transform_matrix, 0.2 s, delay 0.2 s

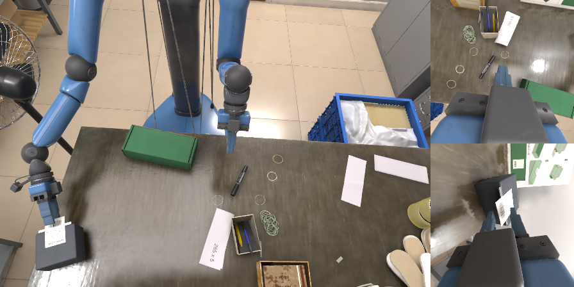R 756 -319 81, 84 33 -44, 41 16 90, 35. L 522 240 231, 58 0 -82, 0 -100 0, 0. Base. Camera 908 183 973, -47 1 -88, -6 100 5
right matrix: -0.367 0.407 0.836 0.756 0.930 0.160 0.330 -0.319 0.000 0.899 -0.438 0.081; gripper: 0.035
left matrix: 0.816 0.001 0.578 0.522 0.001 -1.000 0.001 0.240 0.578 0.000 -0.816 0.231; gripper: 0.000
base: 0.000 0.000 0.000

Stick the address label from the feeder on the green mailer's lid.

right matrix: -0.367 0.408 0.836 0.757 0.930 0.160 0.330 -0.319 0.000 0.899 -0.438 0.081; gripper: 0.000
